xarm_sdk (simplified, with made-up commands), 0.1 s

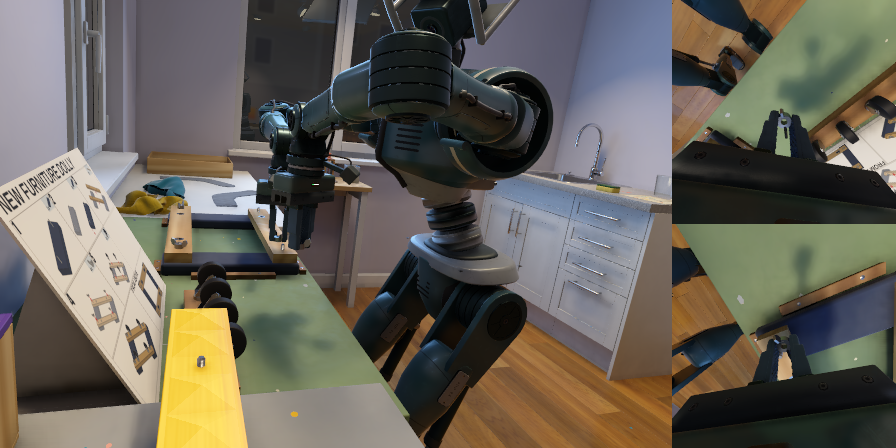R 329 -113 92, 1 0 -100, 99 -17 1, 17. L 337 106 144, 0 1 -100, 85 53 1, 17. Base. Camera 542 867 370, -32 -92 -23, -95 31 11
right.set_servo_cartesian([329.3, -113.2, 91.8, 179.4, 0.0, 80.2])
right.set_gripper_position(129)
left.set_servo_cartesian([337.1, 105.9, 143.9, 179.6, -0.6, 122.0])
left.set_gripper_position(129)
base.move(0.0, 0.0, 0.0)

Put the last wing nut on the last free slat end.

right.set_servo_cartesian([330.8, -168.0, 94.4, 179.5, 0.2, 80.2])
right.set_gripper_position(91)
left.set_servo_cartesian([331.8, 50.9, 139.9, 179.6, -0.3, 122.0])
left.set_gripper_position(92)
